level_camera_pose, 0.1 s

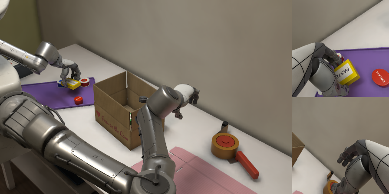R 140 773 1110, 21 91 36, 46 -42 78, 54, tips 13 16 134, 25 85 135, 6 86 135, -12 87 131. L -352 974 1603, 0 100 0, -59 0 -81, 48, tips 13 -19 134, 25 -83 135, 7 -83 135, -12 -83 132. Base. Camera 1046, 1 55 84, 100 -1 0
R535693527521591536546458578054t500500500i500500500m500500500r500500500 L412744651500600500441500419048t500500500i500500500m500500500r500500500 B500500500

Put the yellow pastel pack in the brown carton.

Ri500499500m500501501 L419730645501600500425500434034t501489499i500506499m500503499r500502500
